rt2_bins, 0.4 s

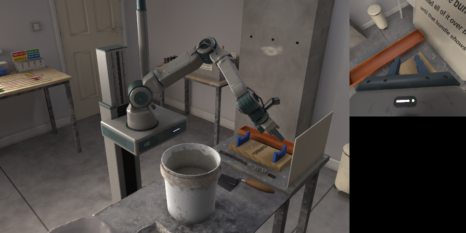R 654 252 954, 35 58 -74, 86 -52 0, 40. Base. Camera 1146 -819 1567, -65 63 -42, 70 71 -2

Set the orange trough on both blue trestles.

0 105 157 127 128 129 42 162 128 128 128
